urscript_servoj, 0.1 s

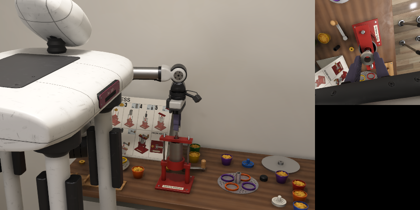R joints -21 109 85 101 71 91 11, 661 -258 272, 0 0 -100, -100 2 0, 29. Torso joints 680. Base. Camera -791 -505 874, 92 21 -33, 23 -97 1
servoj([-0.3749, 1.9010, 1.4912, 1.7655, 1.2326, 1.5811, 0.1854])
rq_move(189)
set_torso([0.680])
set_base([0.000, 0.000, 0.0000])

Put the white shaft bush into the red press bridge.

servoj([-0.3776, 1.8880, 1.5091, 1.7802, 1.2487, 1.5622, 0.1713])
rq_move(254)
set_base([0.000, 0.000, 0.0002])
